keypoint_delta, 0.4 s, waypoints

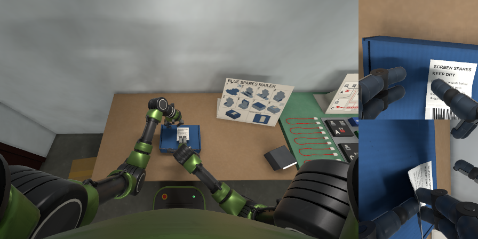R 20 832 334, 1 56 83, 0 -83 56, 0, tips 0 -6 144, 12 5 147, -12 6 145. L -32 803 419, 0 100 3, 100 0 -2, 28, tips 0 23 146, 12 -22 146, -12 -22 146. Base. Head 0 60. Camera 1771, 0 87 50, 100 0 0

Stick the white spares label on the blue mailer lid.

R500504502500511491500513493t500515493i500481490m500482490 L550520499504500502496500502t500500501m500500500 B500500500 E497500
